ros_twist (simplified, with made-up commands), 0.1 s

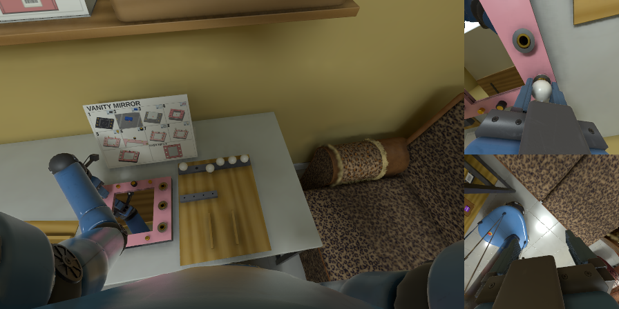R 32 -511 117, 0 0 -100, -40 -92 0, 94. L 417 554 70, 0 0 -100, 33 94 0, 36. Base. Camera 100 3 884, 54 3 -84, 5 -100 0

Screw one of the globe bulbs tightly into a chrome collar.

right_twist: {linear: {x: 0.000, y: 0.000, z: 0.000}, angular: {x: 0.00, y: 0.00, z: 0.00}}
right_gripper: {position: 0.094}
left_twist: {linear: {x: 0.000, y: 0.005, z: -0.001}, angular: {x: 0.00, y: 0.00, z: -0.60}}
left_gripper: {position: 0.031}
cmd_vel: {linear: {x: 0.000, y: 0.000}, angular: {z: 0.00}}
